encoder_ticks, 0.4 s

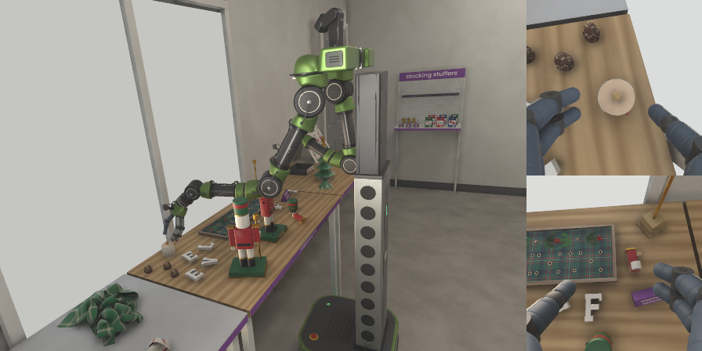R joints 9 -16 136 45 -90 80, 457 -187 1065, 58 0 -81, 0 -100 0, 82, tips 0 -50 145, 12 49 146, -12 49 146. L joints 18 23 71 5 -44 129, 686 469 945, 17 50 -85, 94 -33 0, 72, tips 0 45 145, 12 -44 147, -12 -43 147. Torso joints 741. Base. Camera -343 1445 1597, 45 -84 -30, -89 -45 -9
2147,1862,3591,2555,1021,2962,82,0,-50,145,12,49,146,-12,49,146,2249,2305,2857,2105,1542,3517,72,0,45,145,12,-44,147,-12,-43,147,741,0,0,2048

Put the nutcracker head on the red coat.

2146,1862,3591,2555,1021,2962,82,0,-51,145,12,49,146,-12,49,146,2251,2315,2818,2105,1573,3515,72,0,45,145,12,-44,147,-12,-44,147,741,0,0,2048
